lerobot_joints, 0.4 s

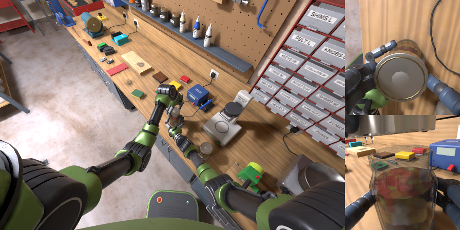R joints -26 9 50 139 -31 -50, 636 31 67, 99 9 -14, 9 -100 0, 69, tips 0 -41 145, 12 45 146, -12 45 147. L joints -16 25 79 19 -72 148, 636 30 157, -4 4 -100, 68 -73 -6, 62, tips 0 39 145, 12 -41 147, -12 -40 147. Torso joints 826. Camera 107 6 919, 55 4 -84, 8 -100 0
{"right_j1.pos": -25.5, "right_j2.pos": 9.4, "right_j3.pos": 50.3, "right_j4.pos": 138.9, "right_j5.pos": -30.7, "right_j6.pos": -50.0, "right_grip.pos": 54, "right_thumb_x.pos": 0.0, "right_thumb_y.pos": -40.5, "right_thumb_z.pos": 144.7, "right_index_x.pos": 11.5, "right_index_y.pos": 45.2, "right_index_z.pos": 146.4, "right_middle_x.pos": -11.5, "right_middle_y.pos": 45.2, "right_middle_z.pos": 146.5, "left_j1.pos": -16.2, "left_j2.pos": 24.8, "left_j3.pos": 78.6, "left_j4.pos": 18.9, "left_j5.pos": -71.6, "left_j6.pos": 148.1, "left_grip.pos": 49, "left_thumb_x.pos": 0.0, "left_thumb_y.pos": 38.7, "left_thumb_z.pos": 144.5, "left_index_x.pos": 11.5, "left_index_y.pos": -41.0, "left_index_z.pos": 146.6, "left_middle_x.pos": -11.5, "left_middle_y.pos": -40.5, "left_middle_z.pos": 146.6, "t1.pos": 826.1}

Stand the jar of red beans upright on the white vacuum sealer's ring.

{"right_j1.pos": -25.5, "right_j2.pos": 9.5, "right_j3.pos": 50.1, "right_j4.pos": 138.9, "right_j5.pos": -30.7, "right_j6.pos": -50.0, "right_grip.pos": 43, "right_thumb_x.pos": 0.0, "right_thumb_y.pos": -7.5, "right_thumb_z.pos": 135.2, "right_index_x.pos": 11.5, "right_index_y.pos": 15.2, "right_index_z.pos": 141.4, "right_middle_x.pos": -11.5, "right_middle_y.pos": 15.3, "right_middle_z.pos": 141.5, "left_j1.pos": -16.2, "left_j2.pos": 24.6, "left_j3.pos": 77.8, "left_j4.pos": 19.0, "left_j5.pos": -70.5, "left_j6.pos": 147.7, "left_grip.pos": 38, "left_thumb_x.pos": 0.0, "left_thumb_y.pos": 5.3, "left_thumb_z.pos": 134.7, "left_index_x.pos": 11.5, "left_index_y.pos": -11.3, "left_index_z.pos": 139.7, "left_middle_x.pos": -11.5, "left_middle_y.pos": -11.8, "left_middle_z.pos": 140.7, "t1.pos": 826.3}
